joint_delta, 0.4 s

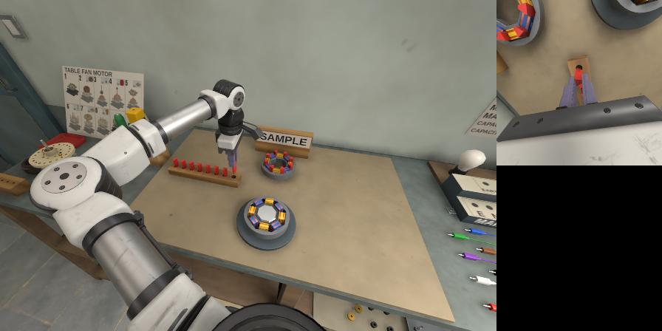R joints -71 101 85 98 79 93 63, 723 190 113, 1 1 -100, -100 0 -1, 12. Torso joints 605. Base. Head 14 43. Camera 251 20 552, 71 18 -68, 24 -97 0

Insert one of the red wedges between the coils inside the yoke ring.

R496528452573456524492489 B500500500 E500500
